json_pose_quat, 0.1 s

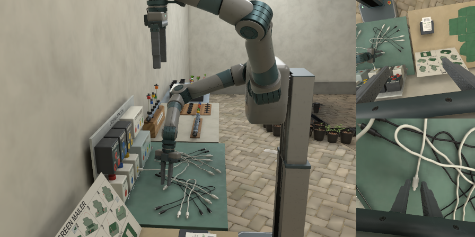R 539 141 33, 8 22 -97, -94 34 0, 25. L 479 511 713, 0 0 -100, 0 100 0, 128. Base. Camera 288 1671 887, 11 -94 -31, -99 -11 -3
{"right": {"position": [0.539, 0.141, 0.033], "rotation": [0.099, -0.570, 0.813, 0.069], "gripper": 0.025}, "left": {"position": [0.479, 0.511, 0.713], "rotation": [0.001, 0.000, -1.000, 0.001], "gripper": 0.128}, "base": [0.000, 0.000, 0.000]}

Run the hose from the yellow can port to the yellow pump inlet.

{"right": {"position": [0.540, 0.141, 0.016], "rotation": [0.100, -0.570, 0.813, 0.068]}}
